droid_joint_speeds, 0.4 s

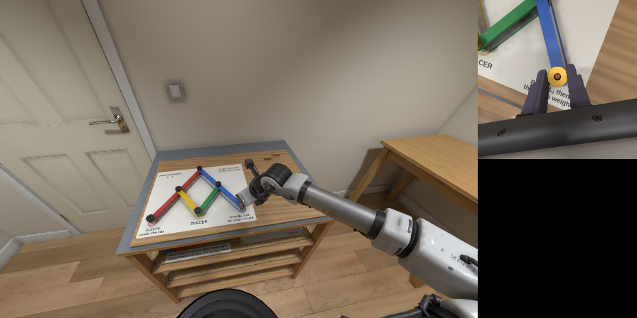R joints 98 99 -87 138 -87 52 9, 626 -92 894, 46 29 -84, 53 -85 0, 24. Torso joints 568. Base. Camera 255 -14 1372, 77 -13 -62, -16 -99 0

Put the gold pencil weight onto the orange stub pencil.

[-0.02, -0.03, -0.09, 0.01, -0.11, -0.04, 0.03, 0.84, 0.000, 0.000, 0.000, 0.000]
